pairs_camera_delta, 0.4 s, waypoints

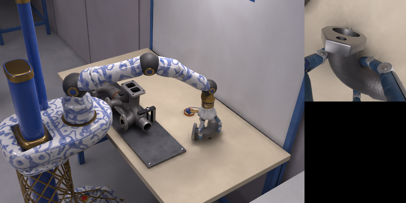R 266 143 1841, 2 83 56, 55 -48 69, 75, tips 0 -58 146, 13 10 149, -51 34 147. Base. Camera 1231, 2 -81 -58

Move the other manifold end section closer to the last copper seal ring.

position x=+0 y=-3 z=-3 rotation rx=+0.4 ry=+0.2 rz=-0.3 grip=-15 thumb thumb_x=+2 thumb_y=+15 thumb_z=-1 index index_x=-31 index_y=-15 index_z=-23 middle middle_x=+26 middle_y=-11 middle_z=-2 | base forward=+0 left=+0 turn_left=+0.0
